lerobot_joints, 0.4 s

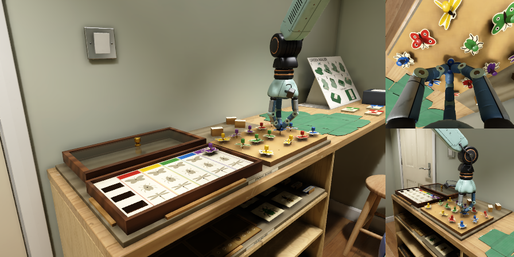R joints 26 24 102 6 47 -45, 424 -213 64, 0 0 -100, 96 27 0, 5, tips 0 -10 146, 9 6 146, -9 5 146. Torso joints 247. Base. Camera -35 561 291, 74 -62 -27, -65 -76 -3
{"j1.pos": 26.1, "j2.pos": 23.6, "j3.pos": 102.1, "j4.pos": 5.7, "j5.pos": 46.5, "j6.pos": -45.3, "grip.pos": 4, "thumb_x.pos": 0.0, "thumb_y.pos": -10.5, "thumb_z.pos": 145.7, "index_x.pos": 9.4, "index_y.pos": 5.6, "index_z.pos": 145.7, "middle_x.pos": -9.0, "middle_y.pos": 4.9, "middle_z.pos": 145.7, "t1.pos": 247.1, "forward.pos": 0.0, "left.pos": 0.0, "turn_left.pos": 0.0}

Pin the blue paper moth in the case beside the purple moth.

{"j1.pos": 24.2, "j2.pos": 19.1, "j3.pos": 101.6, "j4.pos": 4.9, "j5.pos": 51.3, "j6.pos": -42.6, "grip.pos": 0, "thumb_x.pos": 0.0, "thumb_y.pos": 2.5, "thumb_z.pos": 138.6, "index_x.pos": -7.5, "index_y.pos": -4.6, "index_z.pos": 133.9, "middle_x.pos": 7.9, "middle_y.pos": -4.8, "middle_z.pos": 134.0, "t1.pos": 247.1, "forward.pos": 0.0, "left.pos": 0.0, "turn_left.pos": 0.0}
